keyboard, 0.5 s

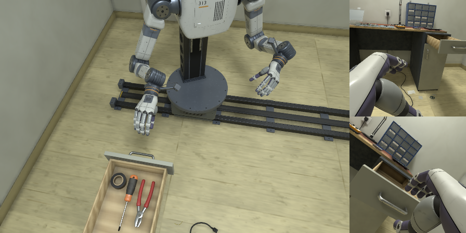R -139 792 451, -12 75 -64, -15 -66 -74, 60, tips 15 9 124, 21 84 125, 4 84 125, -13 85 122, -27 87 109. L 343 823 696, -74 62 -26, -1 38 92, 96, tips 15 12 123, 21 -106 124, 4 -106 125, -13 -107 122, -28 -104 102. Base. Camera 1541, -4 84 54, 100 4 0

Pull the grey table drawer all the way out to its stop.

esc
